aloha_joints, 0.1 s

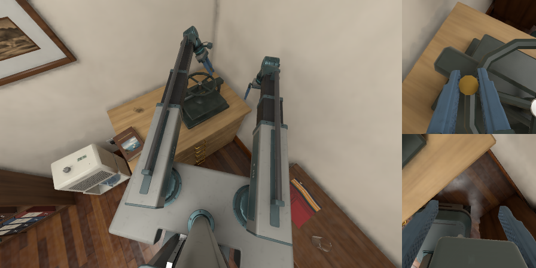R joints 1 103 108 0 -90 -1, 663 -178 928, 0 0 -100, 0 -100 0, 80. L joints 5 167 199 34 -99 77, 791 109 970, -10 -56 -82, -98 17 0, 22. Torso joints 678. Camera 24 14 1608, 43 10 -90, 21 -98 0
[0.095, 0.167, 0.199, 0.590, -1.720, 1.344, 0.27, 0.013, 0.103, 0.108, 0.000, -1.571, -0.013, 1.00, 0.678]

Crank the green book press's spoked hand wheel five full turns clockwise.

[0.053, 0.142, 0.174, 0.602, -1.693, 1.379, 0.21, 0.012, 0.103, 0.108, 0.000, -1.570, -0.012, 1.00, 0.678]
